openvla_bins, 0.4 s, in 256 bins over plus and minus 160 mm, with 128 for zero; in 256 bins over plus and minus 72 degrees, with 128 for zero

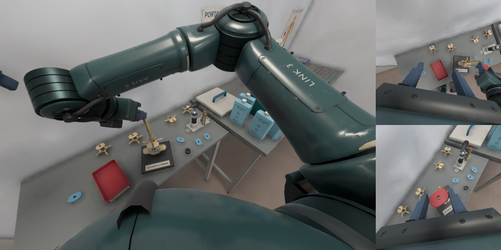R -167 -33 396, 12 6 99, 99 11 -12, 45. L -384 -78 237, -6 32 95, 99 -9 9, 66. Base. Camera 564, 0 -70 -72

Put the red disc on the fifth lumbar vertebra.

138 124 138 128 128 128 94 128 128 128 128 128 128 153 128 128 128
